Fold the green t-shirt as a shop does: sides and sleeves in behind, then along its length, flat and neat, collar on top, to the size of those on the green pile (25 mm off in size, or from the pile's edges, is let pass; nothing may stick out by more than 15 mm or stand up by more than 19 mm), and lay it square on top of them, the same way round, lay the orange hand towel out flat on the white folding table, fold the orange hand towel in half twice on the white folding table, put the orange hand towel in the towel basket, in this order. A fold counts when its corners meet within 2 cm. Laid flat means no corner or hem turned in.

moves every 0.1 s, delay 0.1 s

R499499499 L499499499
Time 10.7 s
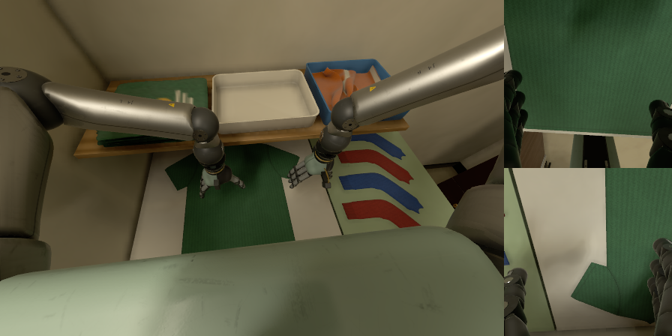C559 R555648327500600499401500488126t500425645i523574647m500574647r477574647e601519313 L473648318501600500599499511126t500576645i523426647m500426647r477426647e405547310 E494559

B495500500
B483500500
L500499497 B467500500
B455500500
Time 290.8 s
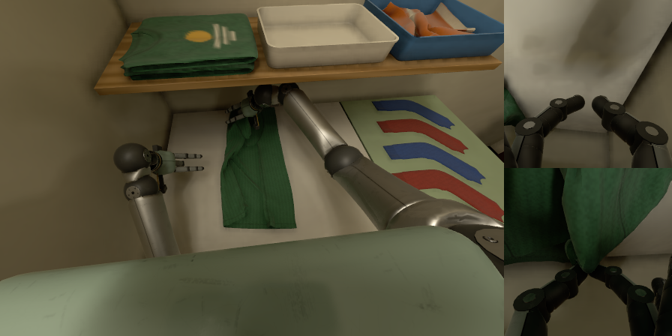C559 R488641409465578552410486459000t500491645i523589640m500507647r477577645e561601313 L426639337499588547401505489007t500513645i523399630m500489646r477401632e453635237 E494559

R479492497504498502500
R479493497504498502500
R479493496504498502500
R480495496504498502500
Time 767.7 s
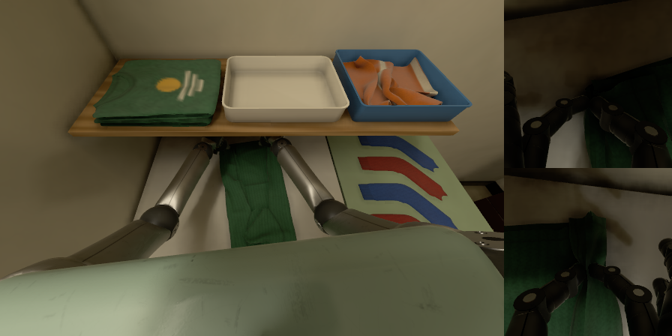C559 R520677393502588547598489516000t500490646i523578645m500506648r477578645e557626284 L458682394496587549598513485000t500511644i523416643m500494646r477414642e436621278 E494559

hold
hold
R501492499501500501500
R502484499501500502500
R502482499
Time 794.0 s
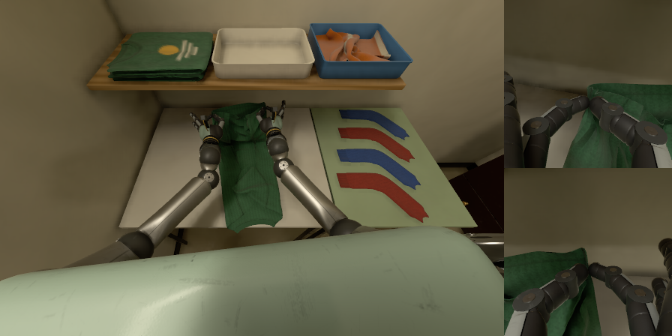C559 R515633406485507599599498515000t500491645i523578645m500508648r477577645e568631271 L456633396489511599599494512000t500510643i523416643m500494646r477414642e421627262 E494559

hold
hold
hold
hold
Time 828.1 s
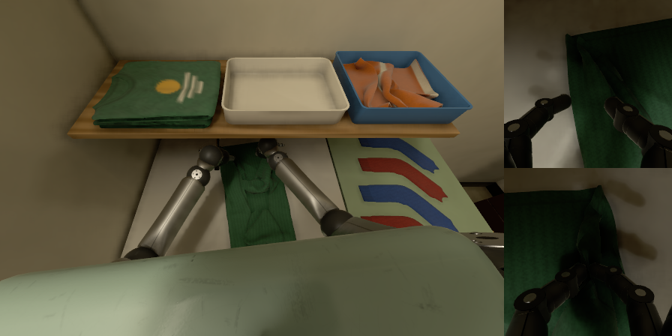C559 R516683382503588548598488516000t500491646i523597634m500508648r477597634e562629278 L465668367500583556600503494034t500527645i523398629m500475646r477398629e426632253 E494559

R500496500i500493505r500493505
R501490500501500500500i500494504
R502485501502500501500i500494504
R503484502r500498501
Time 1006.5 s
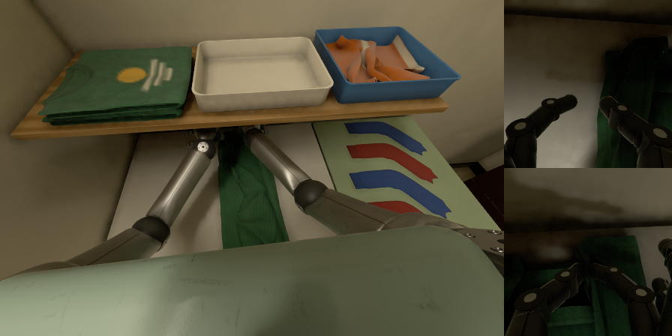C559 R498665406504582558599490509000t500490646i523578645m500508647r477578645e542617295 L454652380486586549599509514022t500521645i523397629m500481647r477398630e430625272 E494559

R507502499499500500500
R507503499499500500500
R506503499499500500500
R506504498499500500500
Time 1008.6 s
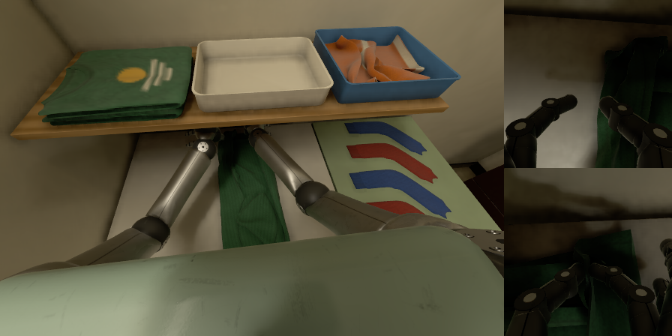C559 R503669406504584555599490509000t500489646i523581644m500507647r477580644e543618295 L454652380486586549599509514022t500521645i523397629m500481647r477398630e430625272 E494559

Rt500489499i500515489m500514500r500516489
Rt500489500i500509493m500514501r500512491
R500499499500500501500t500495500i500505496m500506501
Rm500501501
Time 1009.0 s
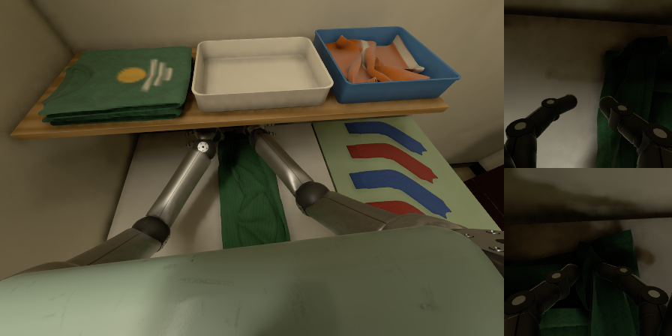C559 R503669406503584555599491509020t500481645i523600632m500519646r477600632e543618294 L454652380486586549599509514022t500521645i523397629m500481647r477398630e430625272 E494559

hold
Rt500501500i500502498m500498500
hold
hold
R500491498e504499503
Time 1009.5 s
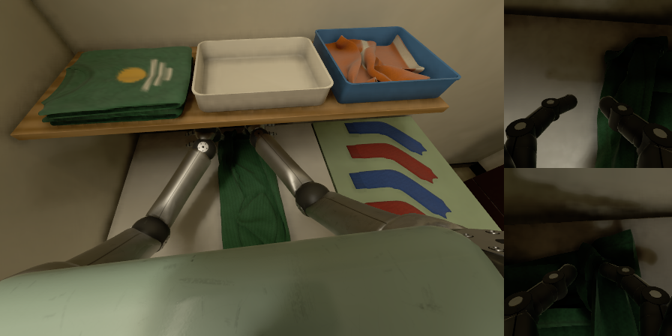C559 R503669406502584555599492509022t500479645i523601631m500519647r477602629e543618294 L454652380486586549599509514022t500521645i523397629m500481647r477398630e430625272 E494559

R501484497
R502481496
R502483495500499500500
R506483493
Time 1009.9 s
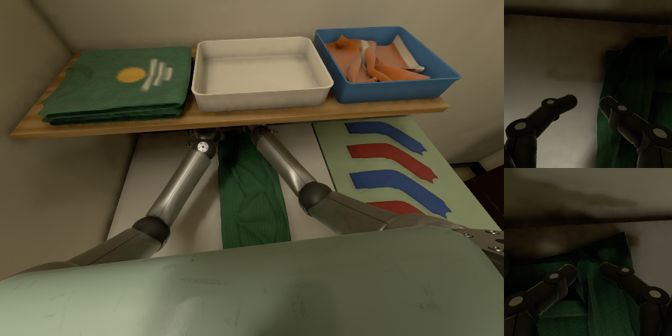C559 R503662404502584555599492510022t500479645i523601631m500519647r477602629e546619294 L454652380486586549599509514022t500521645i523397629m500481647r477398630e430625272 E494559

R511483491499498500500
R516484488499497500500
R519486486499497500500
R520489486
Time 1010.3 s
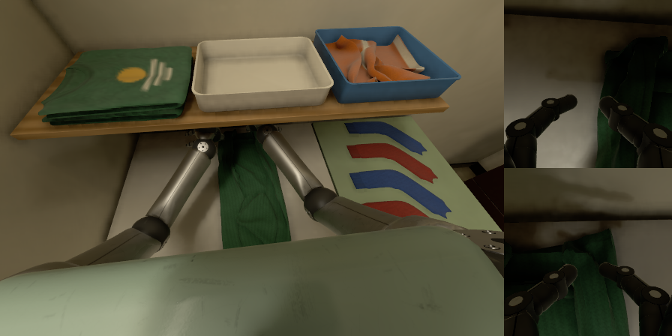C559 R509656400500584554599492513022t500479645i523601631m500519647r477602629e551622290 L454652380486586549599509514022t500521645i523397629m500481647r477398630e430625272 E494559

R518491486499499499500
R516494485498500499500
R516495485498500500500
R515496485498500500500
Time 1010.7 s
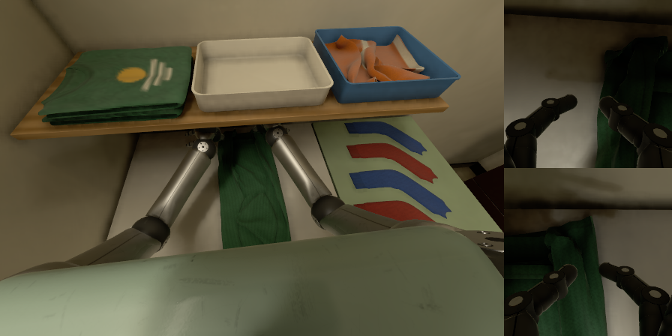C559 R516653394500585553599491514022t500479645i523601631m500519647r477602629e555624287 L454652380486586549599509514022t500521645i523397629m500481647r477398630e430625272 E494559

R514496486
R514497486
R512498487499500500500
R507499492
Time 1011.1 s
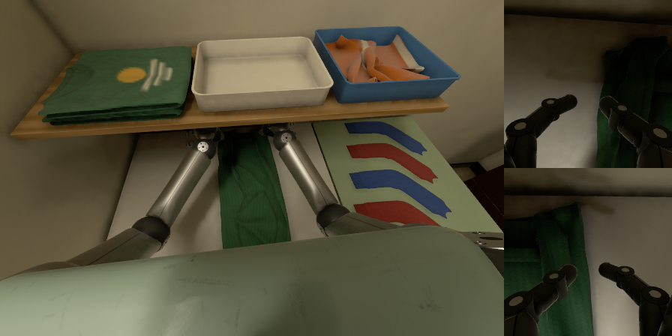C559 R522652388500586551599491514022t500479645i523601631m500519647r477602629e559627282 L454652380486586549599509514022t500521645i523397629m500481647r477398630e430625272 E494559

hold
hold
R500499499
B499500500
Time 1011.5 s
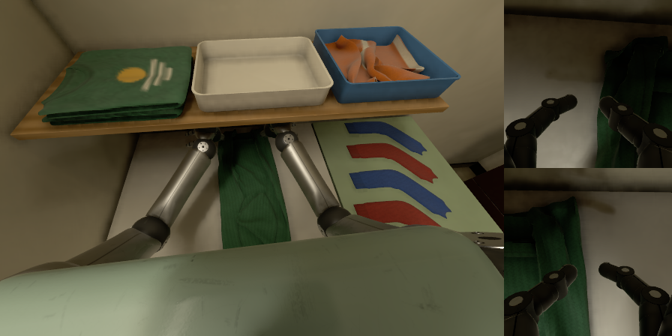C559 R523652387500586551599491514022t500479645i523601631m500519647r477602629e560628280 L454652380486586549599509514022t500521645i523397629m500481647r477398630e430625272 E494559

B493499500
B482497500
L500498497500500500500 B469496501
L501496496 B457495501
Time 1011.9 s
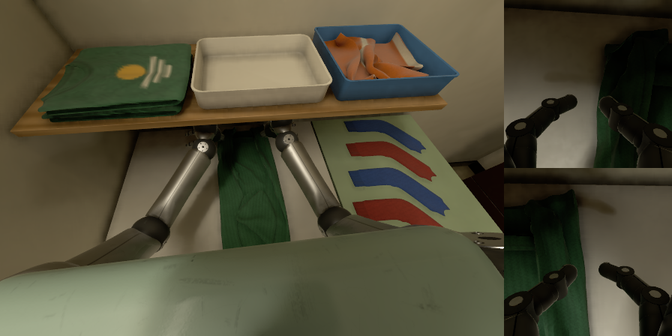C559 R523652386500586550599491514022t500479645i523601631m500519647r477602629e560628280 L454652379486586548599508514022t500521645i523397629m500481647r477398630e430624271 E494559

B447493501
B442492501
B439492501
B439492501
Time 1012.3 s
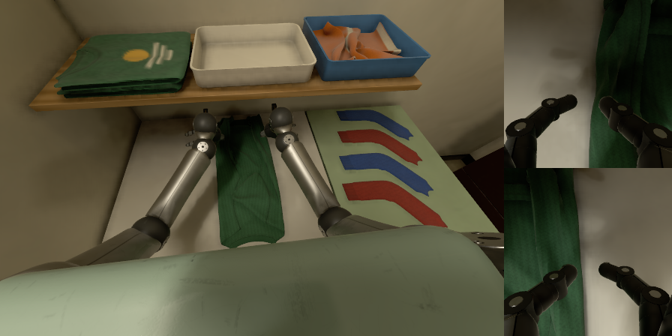C559 R523652387500586551599491514022t500479645i523601631m500519647r477602629e560628280 L454652380486586548599509514022t500521645i523397629m500481647r477398630e430625272 E494559

B441492502
B447493502
B454494501
B465495500
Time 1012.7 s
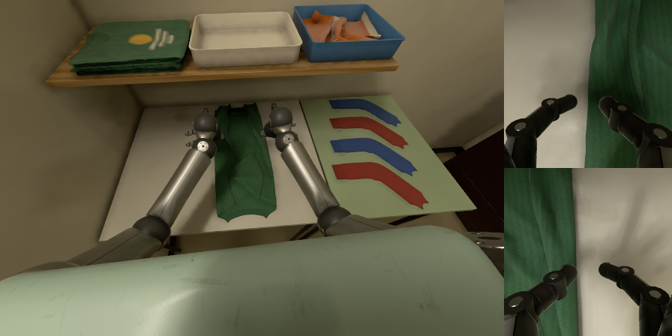C559 R523652388500586551599491514022t500479645i523601631m500519647r477602629e559628283 L454652381486586548599509514022t500521645i523397629m500481647r477398630e430625275 E494559

B477497500
B491499500
hold
hold
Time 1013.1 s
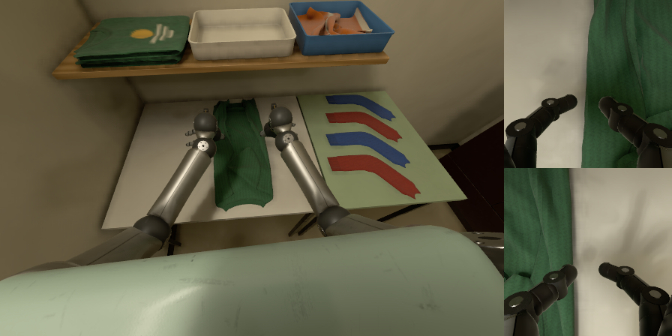C559 R523652388500586551599491514022t500479645i523601631m500519647r477602629e559628282 L453652381486586549599509514022t500521645i523397629m500481647r477398630e431625273 E494559

hold
hold
hold
L500499498
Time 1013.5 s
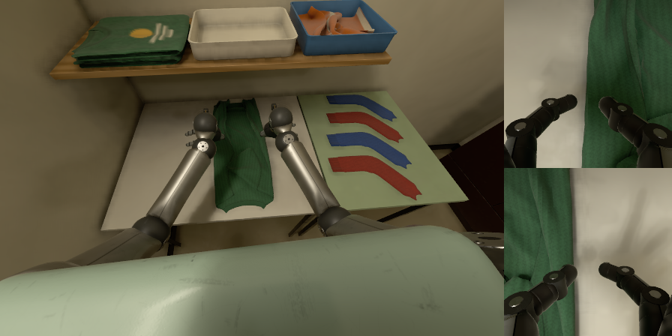C559 R523652387500586551599491514022t500479645i523601631m500519647r477602629e560628280 L454652380486586548599508514022t500521645i523397629m500481647r477398630e430625272 E494559

hold
hold
hold
hold
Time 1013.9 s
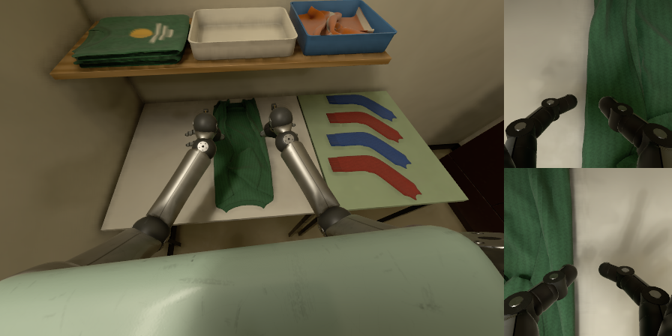C559 R523652387500586551599491514022t500479645i523601631m500519647r477602629e560628280 L454652380486586548599508514022t500521645i523397629m500481647r477398630e430625272 E494559

R500494499e499495501 L500494499e502495501
R500487499e499487501 L500487499e502487501
R500479499e498480501 L500479499e501480501
R500478499e498478501 L500478498e502478501
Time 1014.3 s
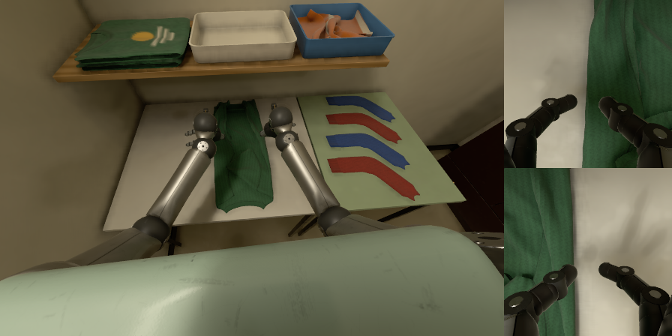C559 R523651387500586551599491514022t500479645i523601631m500519647r477602629e560628280 L454652380486586548599509514022t500521645i523397629m500481647r477398630e430624272 E494559

R500481499e498480501 L500481499e502481501
R500489499e499488501 L500489499e502488501
hold
hold
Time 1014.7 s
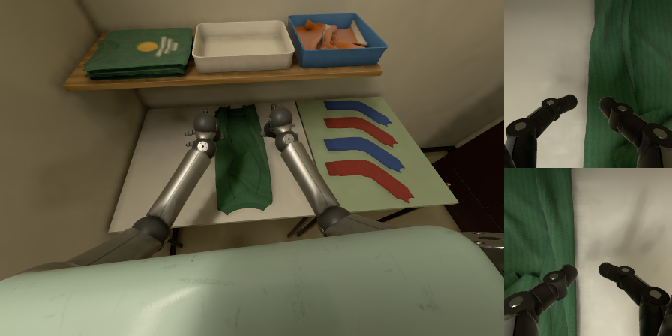C559 R523652387500586551599491514022t500479645i523601631m500519647r477602629e560628280 L454652380486586548599509514022t500521645i523397629m500481647r477398630e430625272 E494559

hold
hold
R500499497 L500499498
R497501491t500497500m500503500 L502501491t500503500m500497500
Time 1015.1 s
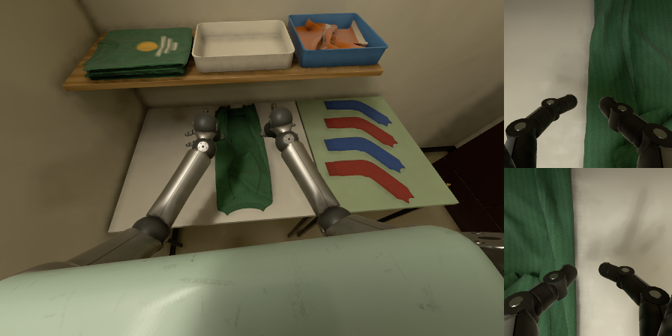C559 R523652387500586551599491514022t500479645i523601631m500519647r477602629e560628280 L454652380486586548599509514022t500521645i523397629m500481647r477398630e430625272 E494559

R493503485499499501500 L504503484500501499500
R490504481 L505504480499502499500
R490504480499499501500 L505505479499502499500t500501500
R492505480499499501500 L505506479500502499500
